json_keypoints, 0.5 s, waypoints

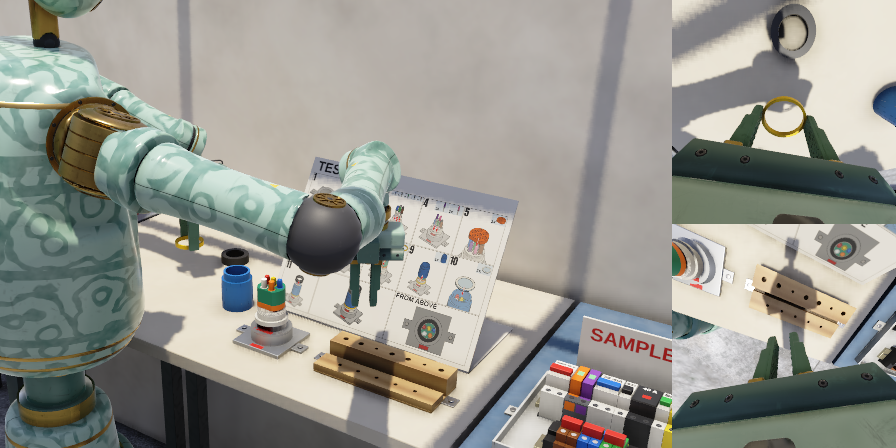R 417 -300 155, -1 1 -100, 86 -50 -1, 17. L 352 243 72, 0 1 -100, -15 -99 -1, 57. Base. Camera -263 -1272 748, 50 78 -37, 84 -53 2
{"right": {"points": [418.1, -300.6, 275.5, 401.1, -290.5, 155.7, 433.0, -309.2, 155.3]}, "left": {"points": [351.0, 241.5, 192.4, 345.7, 204.7, 72.0, 357.3, 281.0, 72.9]}, "base": [0.0, 0.0, 0.000]}

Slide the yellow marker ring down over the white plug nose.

{"right": {"points": [417.9, -300.5, 275.6, 401.0, -290.3, 155.8, 432.8, -309.0, 155.4]}, "left": {"points": [353.9, 52.2, 251.0, 349.5, 17.7, 130.9, 360.1, 87.2, 131.1]}, "base": [-0.1, -0.1, 0.000]}
